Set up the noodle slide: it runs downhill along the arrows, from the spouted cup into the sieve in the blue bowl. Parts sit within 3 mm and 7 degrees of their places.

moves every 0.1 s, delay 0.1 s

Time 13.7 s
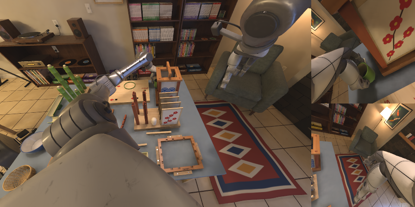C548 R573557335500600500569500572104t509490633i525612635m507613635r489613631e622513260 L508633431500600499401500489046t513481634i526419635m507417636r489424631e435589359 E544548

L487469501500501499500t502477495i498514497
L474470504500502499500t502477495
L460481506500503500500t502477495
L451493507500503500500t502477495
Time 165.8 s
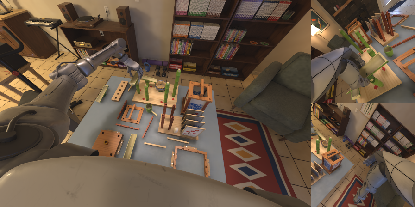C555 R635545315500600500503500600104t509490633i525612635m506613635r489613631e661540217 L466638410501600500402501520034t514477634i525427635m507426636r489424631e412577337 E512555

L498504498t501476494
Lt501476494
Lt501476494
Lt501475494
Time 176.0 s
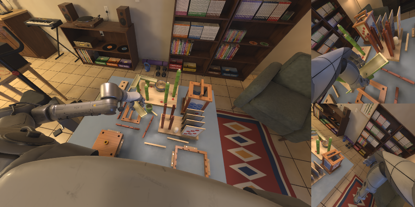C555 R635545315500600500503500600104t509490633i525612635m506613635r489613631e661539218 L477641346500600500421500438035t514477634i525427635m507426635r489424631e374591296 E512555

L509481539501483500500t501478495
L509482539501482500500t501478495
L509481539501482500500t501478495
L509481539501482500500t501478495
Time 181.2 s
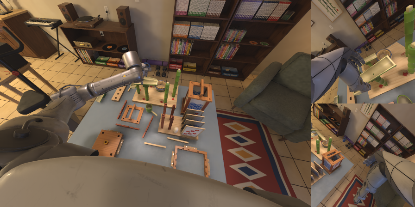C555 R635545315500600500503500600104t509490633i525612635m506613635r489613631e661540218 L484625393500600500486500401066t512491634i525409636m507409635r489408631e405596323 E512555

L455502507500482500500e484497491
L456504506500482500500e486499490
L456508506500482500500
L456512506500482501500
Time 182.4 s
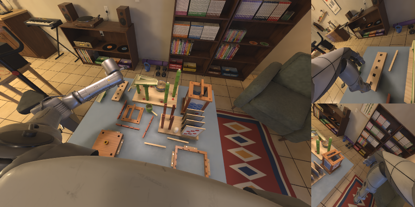C555 R635545315500600500503500600104t509490633i525612635m506613635r489613631e661540218 L426643402500600500565499424068t512491634i525408635m507408635r489407631e391600309 E512555

L457520506500482501500e503504500
L457520506501482501500e505504501
L457520506501482501500e507503503
L458520506500482501500
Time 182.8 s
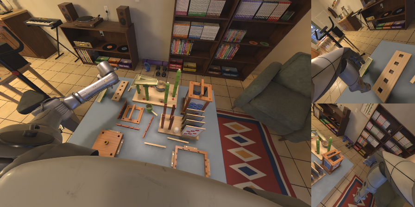C555 R635545315500600500503500600104t509490633i525612635m506613635r489613631e661540218 L407652405500600500583499445068t512491634i525408635m507408635r489407631e392602308 E512555

L458520506500482500500
L459521506501483500500
L462522506501484501500
L471521504500488501500
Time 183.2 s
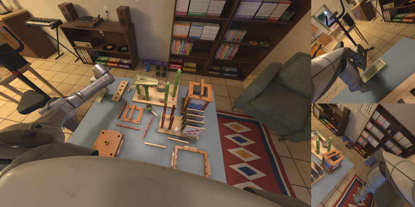C555 R635545315500600500503500600104t509490633i525612635m506613635r489613631e661540218 L391661407501600500594499466068t512491634i525408635m507408635r489407631e396603311 E512555

L485520502500494501500
L496515501501498501500
L500506499
hold
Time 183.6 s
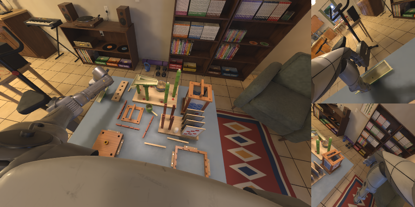C555 R635545315500600500503500600104t509490633i525612635m506613635r489613631e661540217 L383670408500600500597500477068t512491634i525408635m507408635r489407631e401604314 E512555

L500499499
hold
hold
hold
hold
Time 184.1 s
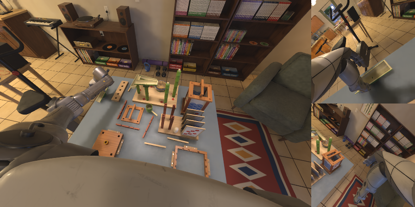C555 R635545315500600500503500600104t509490633i525612635m506613635r489613631e661540218 L383670409500600500597500477068t512491634i525408635m507408635r489407631e401604314 E512555

L501499499
hold
hold
hold
L500508499t501496500i500503500m499503500r500504500
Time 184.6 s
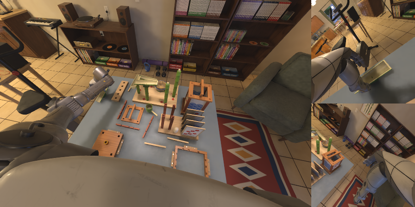C555 R635545315500600500503500600104t509490633i525612635m506613635r489613631e661540218 L383670409500600500597500477068t512491634i525408635m507408635r489407631e401604314 E512555

L499518499t501495500i500505500m499505500r500505500
L499522499t501495500r500505500
L500521499t501495500i500505500m500505500r500505500
L500516499i500505500m500505500r500505500e509502505
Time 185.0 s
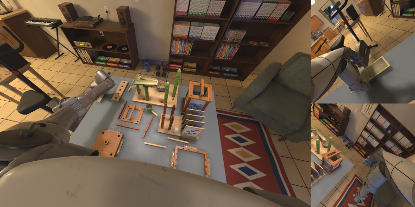C555 R635545315500600500503500600104t509490633i525612635m506613635r489613631e661540218 L383678409500600500597500477058t512487634i525412636m506412635r489412631e405606315 E512555

L500510499t501496500i500505500m500505500r500505500
L500504498t501496500i500505500m500505500r500505500
L500501498t501496500i500505500m500505500r499505500
Lt501496500i500505500m500505500r499505500
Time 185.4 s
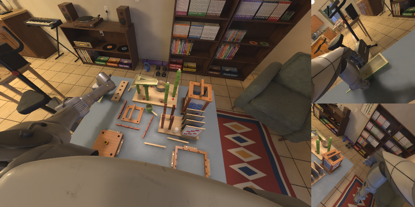C555 R635545315500600500503500600104t509490633i525612635m506613635r489613631e661540218 L383682409500600500597500477047t513482634i525418636m506419635r489418631e407607316 E512555

Lt501496500i500505500m500505500r500505500
Lt501496500i500505500m500505500r500505500
Lt501496500i500505500m500505500r500505500
Lt500501500i500506500m501500500r500499500
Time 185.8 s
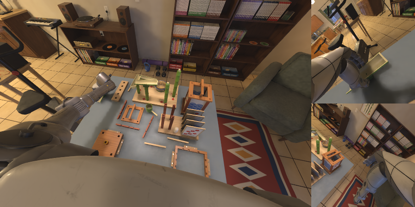C555 R635545315500600500503500600104t509490633i525612635m506613635r489613631e661539218 L383682409500600500597500477038t514479634i525425636m506424635r489424632e407607316 E512555

Lt500498500i500501500m501500500r500501500
Lt501489498i499504499m500502499r500502499
Lt502479495i499508497m499505498
Lt502475494i498512496m499507498r500504499
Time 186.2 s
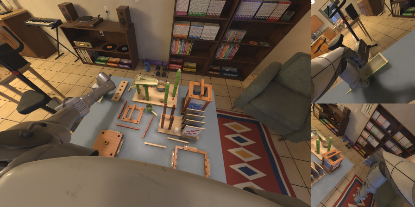C555 R635545315500600500503500600104t509490633i525612635m506613635r489613631e661539218 L383682409500600500597500477036t514478634i525426636m507425635r488424631e407607316 E512555

Lt502477495m500507498
Lt502478495i499513497m500508498
Lt501478495m500507498
L500497499t501477495
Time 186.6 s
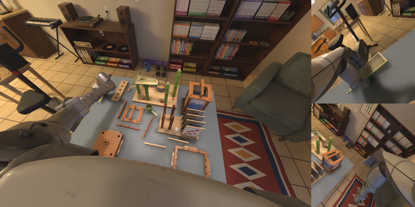C555 R635545315500600500503500600104t509490633i525612635m506613635r489613631e661539218 L383682409500600500597500477034t514477634i525427635m506426635r488424631e407607316 E512555

L500491499t501477495
L499483499t501477494
L499475499t501477494
L501469498t501477494
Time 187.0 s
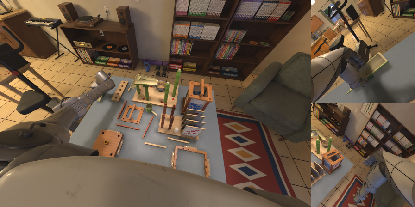C555 R635545315500600500503500600104t509490633i525612635m506613635r489613631e661539217 L383677408500600500597500477034t514476634i525427635m506426635r488424631e405606315 E512555

L512463497500504500500t501477494
L523460495500507500500t501477494
L534463493500510499500t501477494e486494494
L542468492499513499500t501477494e490495496
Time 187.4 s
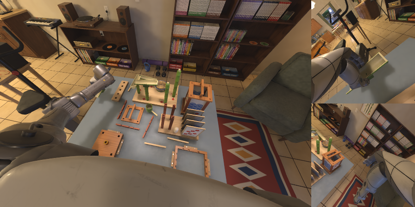C555 R635545315500600500503500600104t509490633i525612635m506613635r489613631e661539218 L388663408499600501596501472034t514476634i525427635m506426635r488424631e398604312 E512555

L546471491499514500500t501477494e495497498
L546471491499514500500t501477494e498497500
L546471491499514499500t501477494e500497503
L546471491499515499500t501477494e503497505
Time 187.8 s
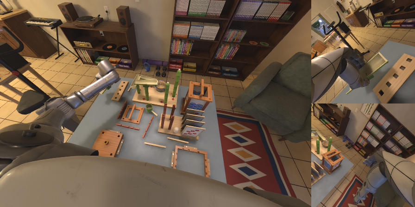C555 R635545315500600500503500600104t509490633i525612635m506613635r489613631e661539218 L409648404499600501587501451034t514476634i525427635m506426635r488424631e394602310 E512555

L546471491500515499500t500477494e505497507
L546471491500514499500t500477494e507496510
L547471491499514500500t500477494e510495513
L547470492499514500500t500477494e512495515
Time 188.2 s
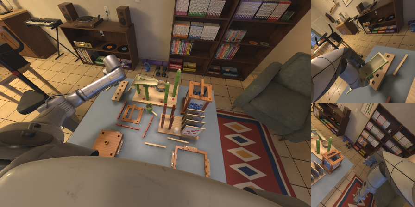C555 R635545315500600500503500600104t509490633i525612635m506613635r489613631e661539218 L427638401500600501577501436034t514476634i525427635m506426635r488424631e395601312 E512555

L547471492499514499500t500477494e514495516
L546471491499515499500t500477494e515494516
L547472491500515499500t500477494e517493517
L548474491500515499500t500477494
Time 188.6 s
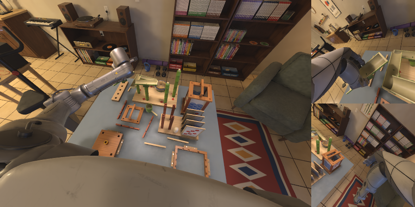C555 R635545315500600500503500600104t509490633i525612635m506613635r489613631e661539218 L449624397500600500559501419034t514476634i525427635m506426635r488424631e400599318 E512555

L549478490499515500500t500477494
L550482490499515500500t500477494
L551487490500516499500t500477494
L552490490500516499500t500477494e525496515
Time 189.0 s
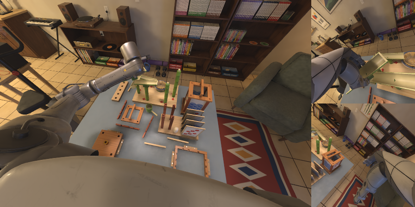C555 R635545315500600500503500600104t509490633i525612635m506613635r489613631e661539218 L472615394500600500539500408034t514476634i525427635m506426635r488424631e409597326 E512555

L551491490500516499500t500477494e526494515
L551491490500516499500t500477494e528495514
L551492489500516499500t500477494e530496513
L551491490500516500500t499477494e531495513
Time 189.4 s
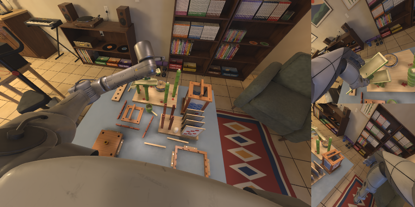C555 R635545315500600500503500600104t509490633i525612635m506613635r489613631e661540218 L495612390500600500516500401034t514476634i525427635m506426635r488424631e421595332 E512555

L552491490500517499500t499477494e532493512
L551491490500516499500t499477494e532493511
L548495490500515499500t499477494e530494509
L542501491500514499500t499477494
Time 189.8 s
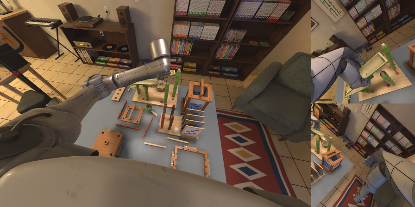C555 R635545315500600500503500600104t509490633i525612635m506613635r489613631e661539218 L515609386499600500494500400034t514476634i525427635m506426635r488424631e434592337 E512555

L525510494500509499500t499477494
L508516497t499477494
L499512499t499477494
Lt499477494
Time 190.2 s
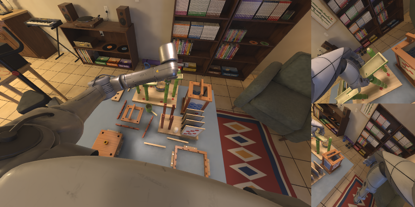C555 R634545315500600500503500600104t509490633i525612635m506613635r489613631e660539218 L527613384500600500481500402034t514476634i525427635m506426635r488424631e441593338 E512555

Lt499477494
Lt499477494
Lt499477494
Lt499477494
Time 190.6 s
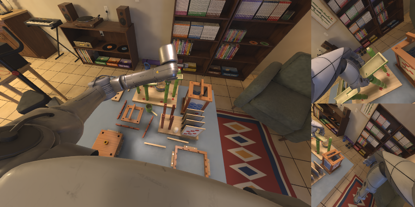C555 R634545315500600500503500600104t509490633i525612635m506613635r489613631e661539218 L528613384500600500481500402034t514476634i525427635m506426635r488424631e441593338 E512555

L497499499t499477494
Lt498477494
Lt498477494
Lt498477494
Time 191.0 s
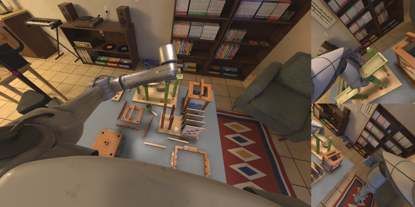C555 R634545315500600500503500600104t509490633i525612635m506613635r489613631e661539218 L527613384500600500481500402034t514476634i525427635m506426635r488424631e441594338 E512555

Lt498477494
Lt498477494
L498500499t498477494
L498503499501502501500t498477494m500506498
L498504499t498477494
L499504499500501500500t498477494
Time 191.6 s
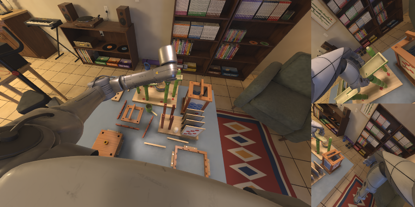C555 R634545315500600500503500600104t509490633i525612635m506613635r489613631e661539218 L527614384499600501479501402034t514476634i525427635m506426635r488424631e440594337 E512555

L499504499t498477494
L499505499t498477494
L499505499t498477494
L499504499t498477494
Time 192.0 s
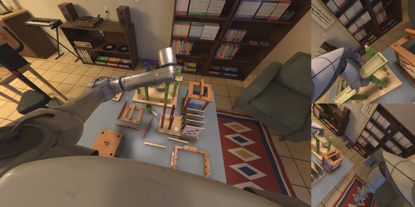C555 R634545315500600500503500600104t509490633i525612635m506613635r489613631e661539218 L527617384499600500479500402034t514476634i525427635m507426635r488424631e440595337 E512555

L498504499t498477494
L498505499t498477494
L499504499t497477494
L499501499t497477494
